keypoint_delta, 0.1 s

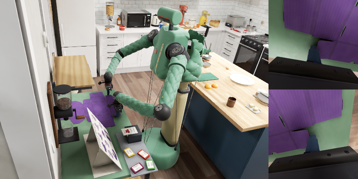R -194 1170 1854, 0 100 1, -31 -1 95, 0. L -75 1168 1502, 0 100 0, -31 0 95, 0. Base. Camera 1194, 3 51 86, 100 -6 0

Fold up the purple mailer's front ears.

R505476484501500500501500500 L495476516498500505501500497 B500500500
